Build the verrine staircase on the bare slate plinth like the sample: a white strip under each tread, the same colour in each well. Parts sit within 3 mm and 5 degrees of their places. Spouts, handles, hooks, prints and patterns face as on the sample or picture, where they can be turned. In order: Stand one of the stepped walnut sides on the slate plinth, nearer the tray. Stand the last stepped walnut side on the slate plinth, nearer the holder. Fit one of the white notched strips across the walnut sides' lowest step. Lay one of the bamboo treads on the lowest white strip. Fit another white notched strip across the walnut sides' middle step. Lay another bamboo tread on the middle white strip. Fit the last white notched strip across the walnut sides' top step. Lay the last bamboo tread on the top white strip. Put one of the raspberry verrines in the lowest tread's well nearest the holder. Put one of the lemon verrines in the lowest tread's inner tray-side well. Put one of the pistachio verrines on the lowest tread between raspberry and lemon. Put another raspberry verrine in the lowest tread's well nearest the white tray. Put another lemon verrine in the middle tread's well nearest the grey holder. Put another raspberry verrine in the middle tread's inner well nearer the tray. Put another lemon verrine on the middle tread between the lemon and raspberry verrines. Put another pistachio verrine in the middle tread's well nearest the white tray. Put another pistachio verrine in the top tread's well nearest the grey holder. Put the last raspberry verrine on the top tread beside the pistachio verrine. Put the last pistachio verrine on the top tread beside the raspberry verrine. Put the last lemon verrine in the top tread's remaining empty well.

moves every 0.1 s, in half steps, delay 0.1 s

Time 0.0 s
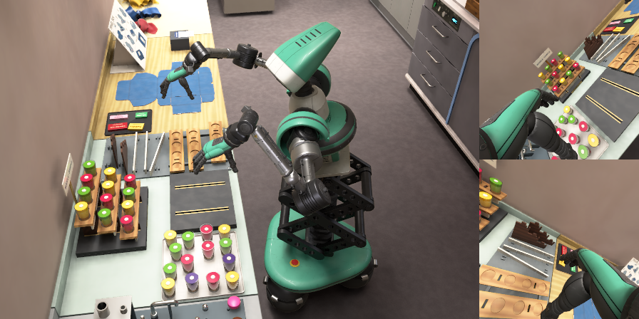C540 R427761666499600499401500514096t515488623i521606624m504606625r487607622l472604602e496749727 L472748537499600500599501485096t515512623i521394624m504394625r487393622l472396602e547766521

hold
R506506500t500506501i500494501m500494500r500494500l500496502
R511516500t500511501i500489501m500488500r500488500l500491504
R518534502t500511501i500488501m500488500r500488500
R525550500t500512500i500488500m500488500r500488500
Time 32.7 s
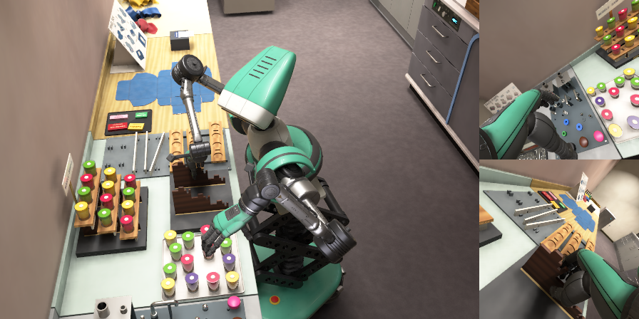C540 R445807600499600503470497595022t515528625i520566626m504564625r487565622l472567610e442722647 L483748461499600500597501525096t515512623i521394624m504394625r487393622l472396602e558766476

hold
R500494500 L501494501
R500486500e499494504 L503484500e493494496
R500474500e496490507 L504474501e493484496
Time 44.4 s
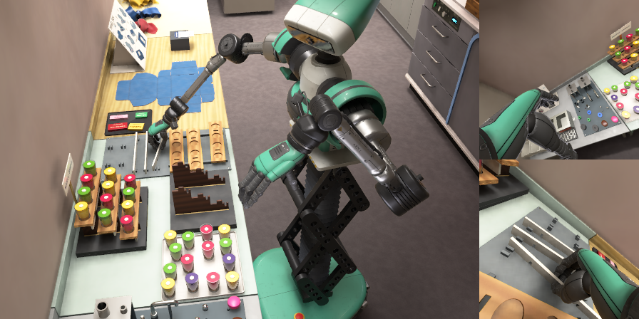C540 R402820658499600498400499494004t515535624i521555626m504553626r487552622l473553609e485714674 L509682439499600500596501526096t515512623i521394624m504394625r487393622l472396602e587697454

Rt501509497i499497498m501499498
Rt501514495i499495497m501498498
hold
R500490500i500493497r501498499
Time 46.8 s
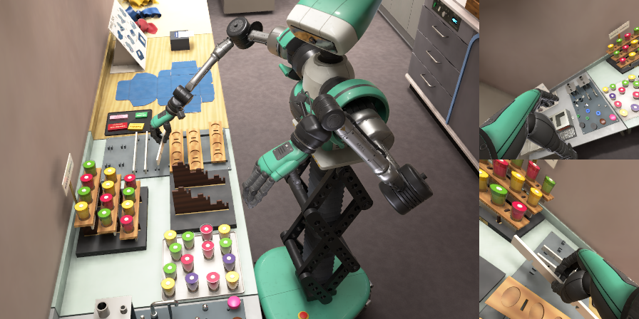C540 R415797640500600498402499482002t516537623i521555625m504552625r487549621l472551609e500703687 L516683441500600500597500526096t515512623i521394624m504394625r487393622l472396602e596697457

B442496500
B438495501
B437495501
B439495500
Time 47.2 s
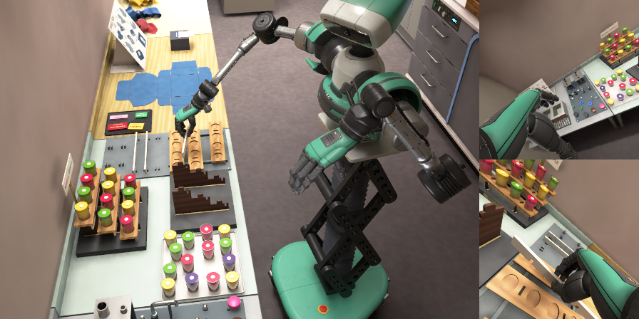C540 R441796649498600498402498482002t516537623i521555625m504552625r487549621l472551609e524703696 L543682451499600500596501526096t515512623i521394624m504394625r487393622l472396602e621697466

B444496500
R497502500 B453496500
Rt499511497i499493498m500496498 B463497500
B475498500
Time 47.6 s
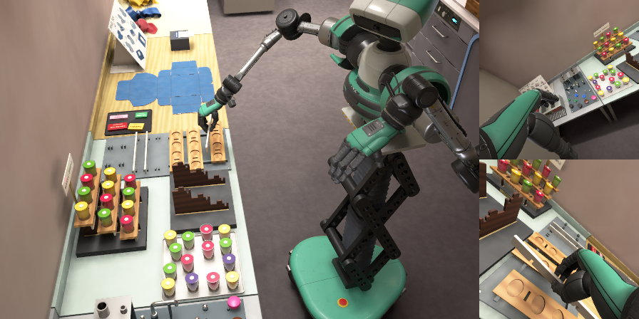C540 R461796657498600497402497482002t516537623i521555625m504552625r487549621l472551609e544703703 L564682458499600500596501526096t515512623i521394624m504394625r487393622l472396602e640697473

hold
hold
hold
hold
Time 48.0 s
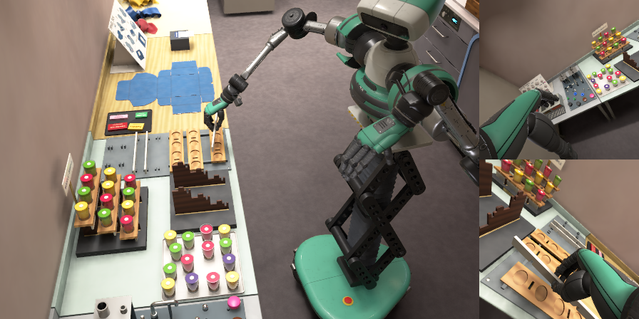C540 R462797657499600498402498482002t515537624i521555625m504552625r487549621l472551609e546703704 L564683459499600500596501526096t515512623i521394624m504394625r487393622l472396602e643697474

hold
hold
hold
hold
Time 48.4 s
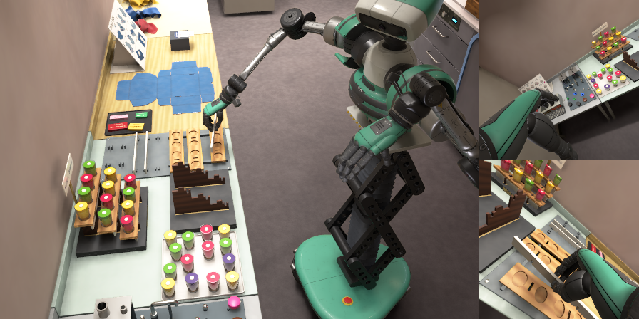C540 R463796658498600498402498482002t515537624i521555625m504552625r487549621l472551609e546703704 L565682459499600500596501526096t515512623i521394624m504394625r487393622l472396602e643697474

hold
hold
hold
R501480501
